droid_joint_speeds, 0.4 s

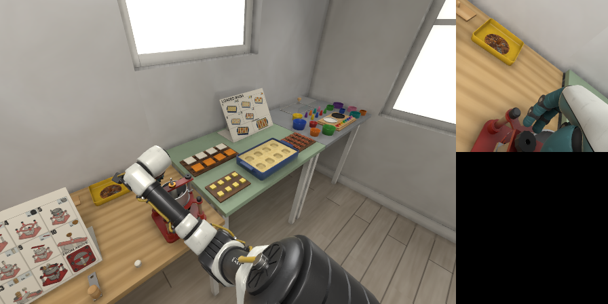R joints 28 20 95 5 -89 21, 547 -388 217, -1 -1 -100, 91 -41 0, 33, tips 16 23 124, 24 71 126, 6 71 125, -10 40 62, -22 40 56. Torso joints 445. Base. Camera 38 -80 746, 43 -71 -56, -86 -52 0

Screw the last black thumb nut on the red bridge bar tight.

[0.17, 0.50, -0.33, 1.69, 0.04, -1.83, 0.65, 0.000, 0.000, 0.000, 0.000, 0.000, 0.000, 0.000, 0.000, 0.000, 0.001, 0.000, 0.007, 0.001, -0.001, 0.006, 0.000, 0.000, 0.000, 0.000]
